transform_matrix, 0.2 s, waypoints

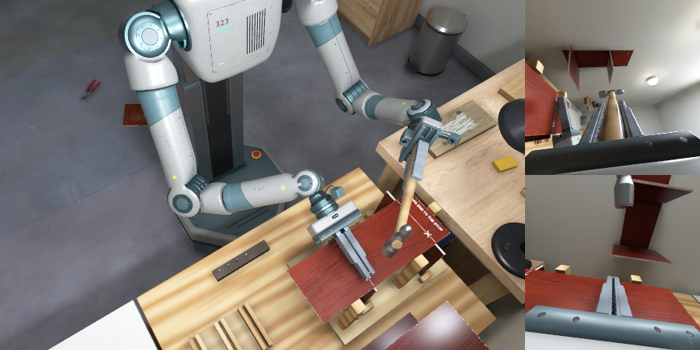R 774 -40 1013, 97 1 -25, 1 -100 0, 4. L 686 119 1178, 57 -80 20, -3 22 98, 32. Base. Camera 897 -455 1987, -43 31 -85, 54 84 3
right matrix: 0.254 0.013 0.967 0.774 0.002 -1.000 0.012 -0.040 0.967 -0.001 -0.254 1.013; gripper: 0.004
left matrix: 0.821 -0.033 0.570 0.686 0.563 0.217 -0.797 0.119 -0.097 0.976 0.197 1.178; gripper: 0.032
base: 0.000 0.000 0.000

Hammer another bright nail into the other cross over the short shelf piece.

right matrix: 0.264 0.012 0.964 0.776 0.005 -1.000 0.011 -0.041 0.964 0.002 -0.264 1.003; gripper: 0.005
left matrix: 0.821 -0.050 0.569 0.686 0.564 0.231 -0.793 0.119 -0.091 0.972 0.218 1.179; gripper: 0.021
base: 0.000 0.000 0.001
